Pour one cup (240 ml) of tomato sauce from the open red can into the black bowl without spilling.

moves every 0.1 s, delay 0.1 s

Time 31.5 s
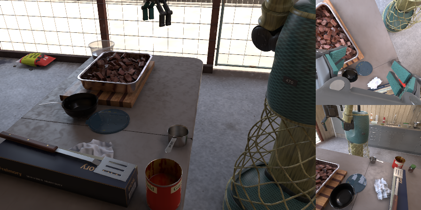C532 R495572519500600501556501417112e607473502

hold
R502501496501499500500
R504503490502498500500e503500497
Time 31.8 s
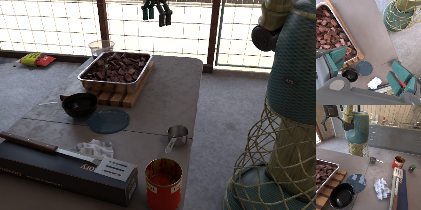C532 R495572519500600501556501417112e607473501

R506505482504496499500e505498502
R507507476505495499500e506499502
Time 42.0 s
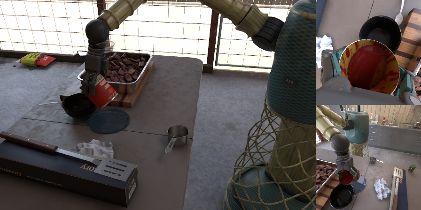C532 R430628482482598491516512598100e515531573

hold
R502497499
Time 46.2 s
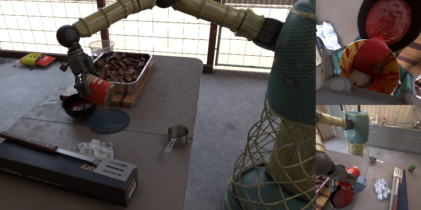C532 R429632483533591476523517596100e504553567

hold
hold
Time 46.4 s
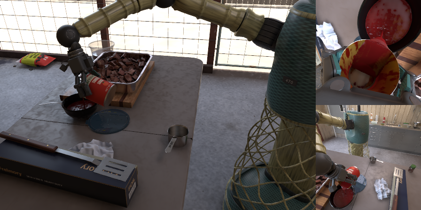C532 R429631483533591476523517596100e504553567

hold
hold
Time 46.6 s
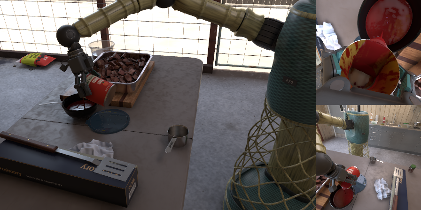C532 R429631483533591476523517596100e504553567

R501498500500500499500
hold
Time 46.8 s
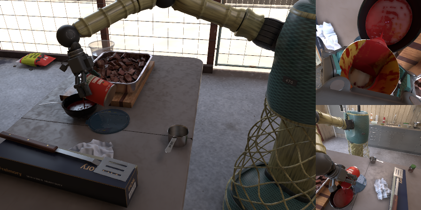C532 R429631483534591476523517596100e504553567

hold
R501498499501500502500
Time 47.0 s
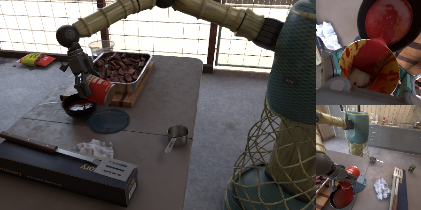C532 R429631483534591476523517596100e504553567

R502498499502500505500
R504497499503500510500
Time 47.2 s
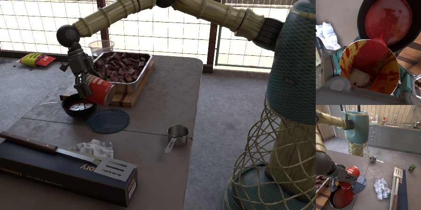C532 R429631483530593477522516596100e505551568

R504496499504500514500
R504494499505500517500e511478513
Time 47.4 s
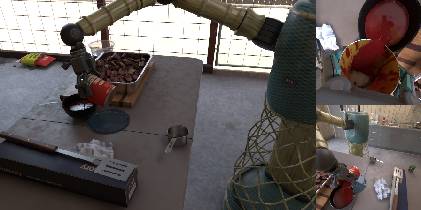C532 R429631483520596480521516597100e507547570

R504494499505500518500
R504494498505500517500
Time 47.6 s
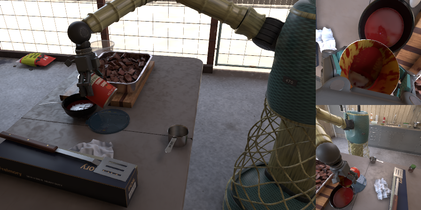C532 R430630482506599484519514597100e510542573

R505493496505500517500
R508491491505500517500
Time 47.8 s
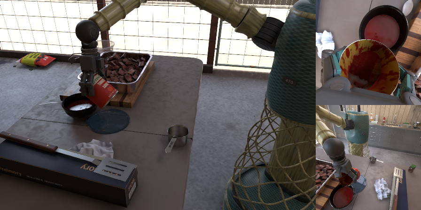C532 R431629482493599488517513598100e513536574

R512491486505500517500
R514491482506500517500
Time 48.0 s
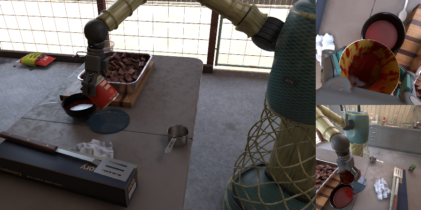C532 R433628479479597492515512598100e516529571

R515491479506500517500
R516491476505499517500e518466467
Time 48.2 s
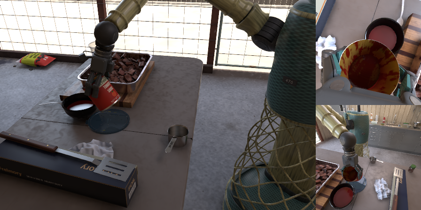C532 R436626474466594496514509599100e520520565

R518492473505498517500e519468461
R520493470505497517500e522468452
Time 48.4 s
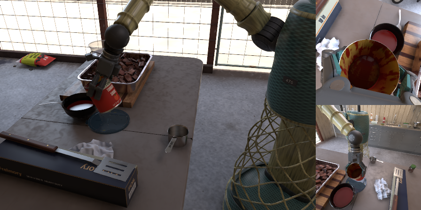C532 R440625469454589499511507599100e524513556

R521493466505497517500e524472446
R524492460505496517500e524477443
